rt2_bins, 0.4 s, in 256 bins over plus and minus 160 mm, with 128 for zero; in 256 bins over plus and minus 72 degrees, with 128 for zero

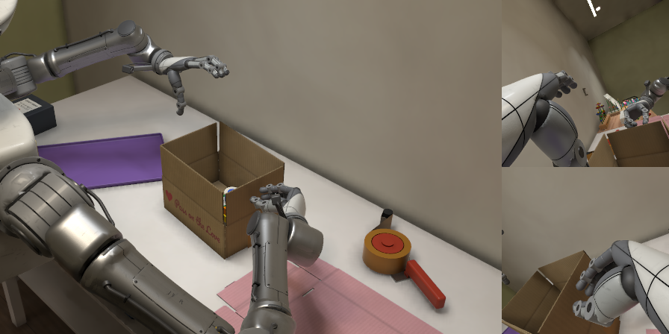R 579 -157 180, -12 94 -31, 99 12 0, 16, tips 16 34 134, 25 67 135, 6 67 135, -12 68 131. L 626 133 290, -1 -77 -64, -30 61 -73, 104, tips 6 38 116, 25 -140 115, 7 -139 115, -11 -140 111. Base. Camera -207 -1058 1046, 54 64 -55, 77 -64 1

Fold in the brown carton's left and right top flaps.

0 129 135 128 128 128 128 216 128 128 128 128 128 128 128 128 128 128 128 128 129 114 69 129 128 128 1 128 128 128 128 128 128 128 128 128 128 128 128 128 128 128
